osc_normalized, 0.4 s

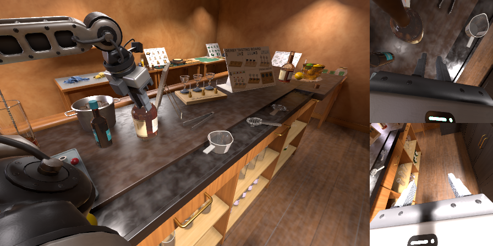R 530 -232 247, 84 12 -53, 14 -99 0, 76. L 310 482 186, 38 13 -92, 28 -96 -2, 23. Base. Head 48 30. Camera 101 67 383, 58 64 -50, 74 -67 0

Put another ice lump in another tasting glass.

[0.000, 0.000, 0.000, 0.000, 0.000, 0.000, -0.39, 0.000, 0.000, 0.000, 0.000, 0.000, 0.000, 0.57, -0.801, 0.001, -0.010, 0.000, 0.000]
